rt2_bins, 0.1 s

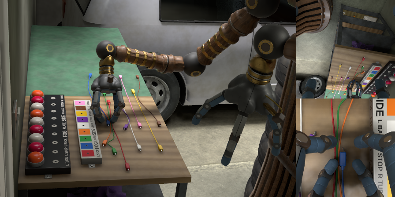R 636 -279 33, 0 53 -85, 71 -60 -38, 47, tips 0 -34 179, 34 0 178, -1 33 179, -34 0 179. L 394 367 322, 5 -20 -98, 53 83 -15, 195, tips 0 110 179, 110 0 179, 0 -110 179, -110 0 179. Base. Camera 891 1336 885, -23 -88 -42, -97 21 10

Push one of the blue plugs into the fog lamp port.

0 128 128 128 128 128 128 197 128 130 128 125 128 128 128 125 127 131 127 127 128 128 128 128 128 128 0 128 128 128 128 128 128 128 128 128 128 128 128 128 128 128
